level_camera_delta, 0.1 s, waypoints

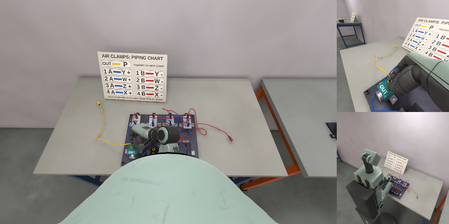R -178 723 293, -44 86 -25, -52 -2 85, 3, tips 20 40 148, 21 72 150, 8 53 77, -13 51 68. Base. Head 0 56. Camera 811, 0 83 56, 100 0 0

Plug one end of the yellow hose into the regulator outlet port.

R509476505500500499509t500493500i499507500m500499509r500499506 B501500500 E499500
